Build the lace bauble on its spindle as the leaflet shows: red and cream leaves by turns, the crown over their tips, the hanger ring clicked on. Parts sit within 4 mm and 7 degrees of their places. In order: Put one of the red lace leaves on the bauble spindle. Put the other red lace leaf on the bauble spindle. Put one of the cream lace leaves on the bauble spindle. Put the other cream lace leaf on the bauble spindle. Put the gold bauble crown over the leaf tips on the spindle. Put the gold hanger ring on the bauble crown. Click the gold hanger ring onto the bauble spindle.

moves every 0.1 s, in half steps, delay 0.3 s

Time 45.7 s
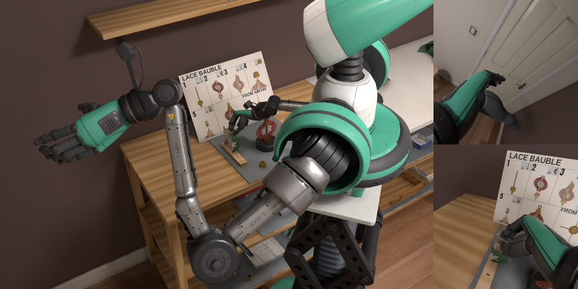C537 R503744590453586480452494587000t515540623i524552625m506552624r490542556l478542551e616693546 L420607413416531545544490589096t515512623i521394624m504394625r487393622l472396602e489666380

R518478511502472499500
R521488512500466500500
R523494514498462501500
R523496514499462498500e501394582
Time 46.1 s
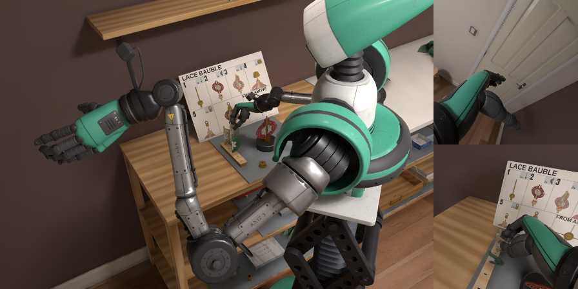C537 R505736591454586478446493584000t515540623i524552625m506552624r490543556l478542551e620688551 L420607413416531545544490589096t515512623i521394624m504394625r487393622l472396602e489666380

R524496516499464498500e492428553
R523494518500464500500e495478516
R522494516500462500500
R523492512500460500500
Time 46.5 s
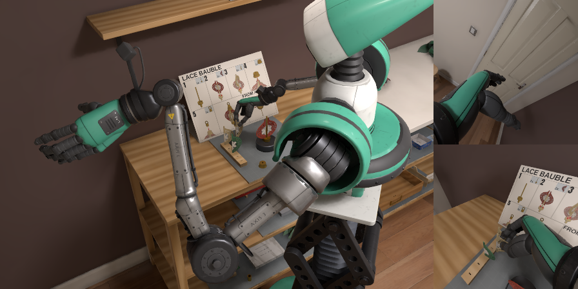C537 R510734593462586466425493566000t515540623i524552625m506552624r490543556l478542551e623668569 L420607413416531545544490589096t515512623i521394624m504394625r487393622l472396602e489666380

R523492512500460500500
R521494512500460500500
R521494514502462499500
R523496514502462499500
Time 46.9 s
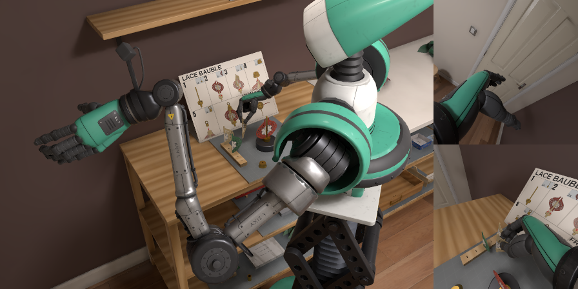C537 R516733596473586457410494543000t515540623i524552625m506552624r490543556l478542551e621668570 L420607413416531545544490589096t515512623i521394624m504394625r487393622l472396602e489666380

R523496512500462500500
R523494512500462500500
R523494512502462499500
R521494512502460499500
